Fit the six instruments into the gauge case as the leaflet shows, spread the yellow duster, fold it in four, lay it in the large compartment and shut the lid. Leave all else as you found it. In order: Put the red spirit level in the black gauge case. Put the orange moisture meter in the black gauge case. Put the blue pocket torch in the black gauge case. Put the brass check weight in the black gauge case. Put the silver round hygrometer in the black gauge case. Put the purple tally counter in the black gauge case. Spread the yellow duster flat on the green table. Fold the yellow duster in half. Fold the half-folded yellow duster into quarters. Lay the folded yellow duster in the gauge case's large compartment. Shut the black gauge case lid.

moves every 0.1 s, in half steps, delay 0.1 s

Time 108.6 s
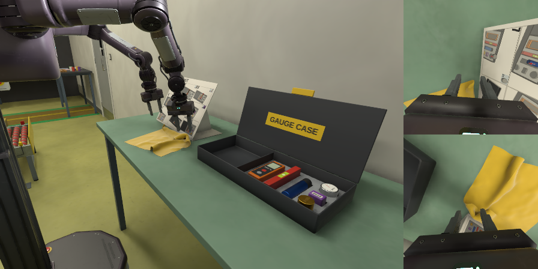C521 R480588484511599512401510509044e464477414 L434586551514599506590485541045e362477556

R493472484494430498500e501482484 L470462496503566508500e482474507
R493474482494432496500e501486486 L470462494503566508500e480478507
R491472483494430496500e501488484 L468462494501564508500e480480507
R489472481494430498500e499486488 L466460494503564508500e484482505
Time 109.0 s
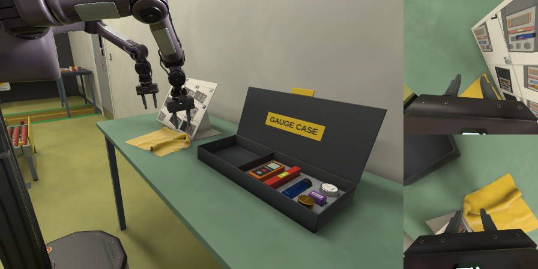C521 R479582481506599512410511457044e465473409 L428578550510599502599490492045e357470558

R491474481494430498500e499488490 L466460494503566508500
R491474481494430496500e499488490 L468462494503566508500e486480501
R491472481494430498500 L468462496503564508500e486486503
R491474481494430498500e500486494 L470464496501562508500e488484501
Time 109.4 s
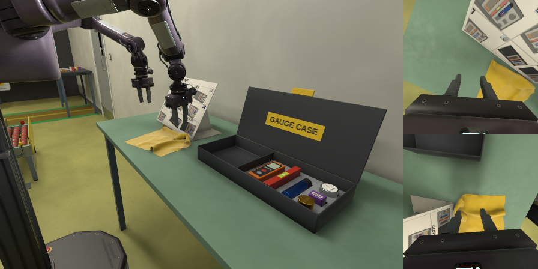C521 R477577477502600510445509417044e464469406 L421570549505600500584496445045e352466559

R491474481496430498500e499492492 L470466496501558508500e488492503
R493474480494430496500e499496492 L476474498502546506500e492498503
R493472480494430496500e498490498 L484482497502530504500e498494498
R493474480494430498500e496482500 L490490499500516502500
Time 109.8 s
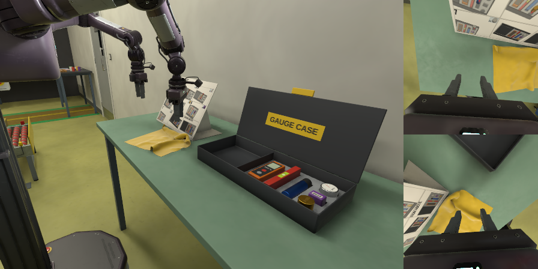C521 R476571473500600506496506400044e464467403 L416564549501600500560500420045e349463560

R493472480494432498500e498488498
R493474480494434498500e498490498
R493478482496438498500
R495480486496450498500
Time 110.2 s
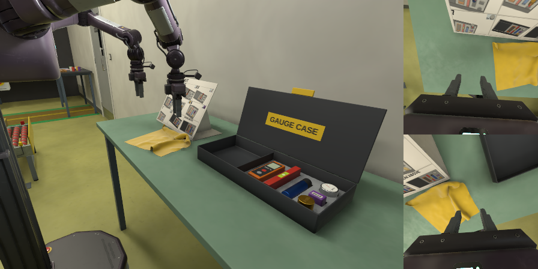C521 R475566469499600502544502410044e463463401 L416564549500600500558500418045e348463560

R495486490496466498500
R496492494498482498500
hold
hold
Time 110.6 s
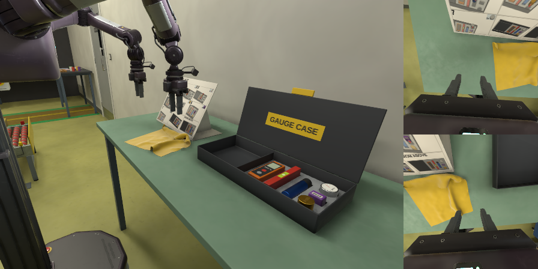C521 R474564468500600500559500419044e463461401 L416564549500600500558500419045e348463560

hold
hold
R490514495500496500497e504516502 L496512476500496500497
R479530491500492500500e508530499 L497528450500492500500
R475542488500490500500e508532501 L495542428500490500500
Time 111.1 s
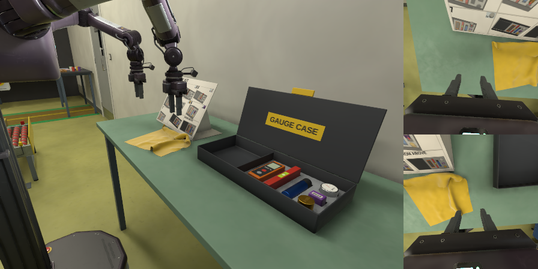C521 R472567467500600500561500421044e464464401 L416567544500600500560500420045e350465559

R471548486502488500500 L496548412500488500500
R467556484500486500500 L494554404500486500500
R465562484500484500500 L494556402500486500500
R463564484500484500500 L494556404500486500500
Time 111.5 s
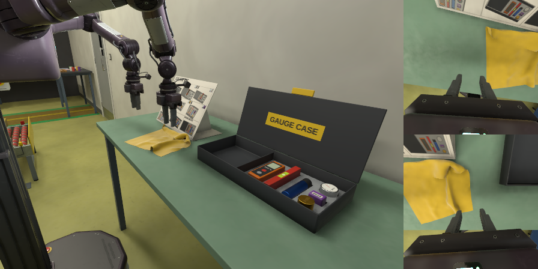C521 R466579464500600500569500427041e465470401 L415579524500600500568500427042e360472557

R461564484500482500500e506542504 L494556404500484498500
R461562486502484500500e506556496 L494556404500484498500
R465562486502486500500e504564496 L494554404500486500500
R471558486500488500500 L494554406500488500500
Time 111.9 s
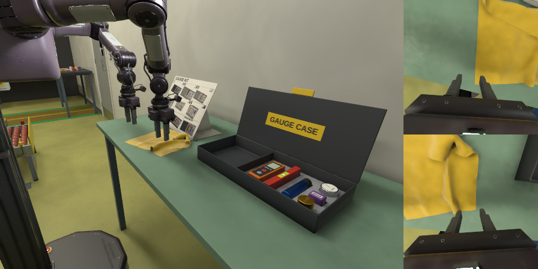C521 R458594461500600500577500436041e466481401 L414591503500600500576500435042e372483550

R477554489500490500500 L495556414500488500500e551548453
R486548495500494500500 L494558444500492500500
R492540499e497538508 L496558476500496498500
R496530500e496538502 L498544496
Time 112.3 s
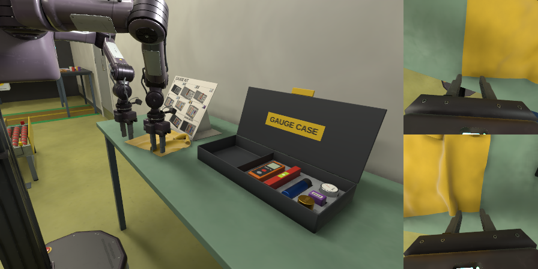C521 R455605460500600500580500440041e466489402 L413604490500600501580501440042e380493541

R498522500500500500487e498524498 L498528500498500500487
R496512502e498514504 L498512500
R496506500500500500490 L498506498500500500490
R494506500500500500490 L500506498
